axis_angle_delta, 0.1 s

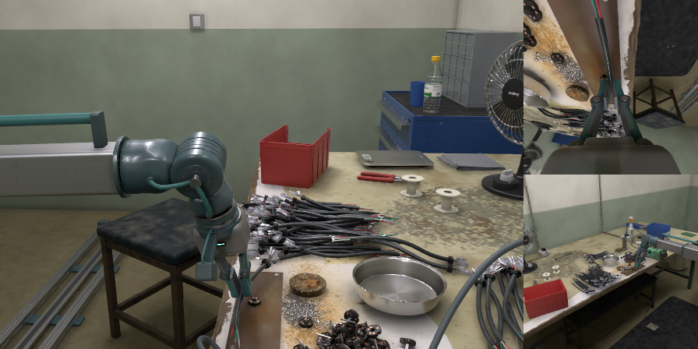R 934 87 46, 20 26 -94, -98 9 -18, 6. Base. Camera 1013 -608 448, -6 95 -30, 100 6 0

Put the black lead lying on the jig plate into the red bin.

position: 0.2 0.7 5.4; rotation: -0.74 -0.42 0.52 3.3; gripper: 0.0
